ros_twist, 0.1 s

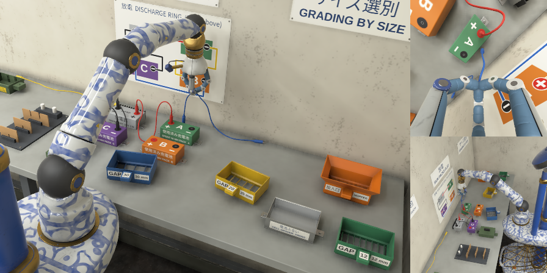R 653 -107 1024, 13 0 -99, 97 20 13, 0, tips 0 -7 134, 7 5 133, -7 4 133. Base. Camera -572 -617 1690, 79 30 -54, 39 -92 6

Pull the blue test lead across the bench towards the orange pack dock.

twist: {linear: {x: -0.128, y: -0.171, z: 0.056}, angular: {x: -0.03, y: 0.08, z: 0.79}}
gripper: {position: 0.000}
thumb: {thumb_x: 0.000, thumb_y: 0.000, thumb_z: 0.000}
index: {index_x: 0.000, index_y: 0.000, index_z: 0.000}
middle: {middle_x: 0.000, middle_y: 0.000, middle_z: 0.000}
cmd_vel: {linear: {x: 0.000, y: 0.000}, angular: {z: 0.00}}
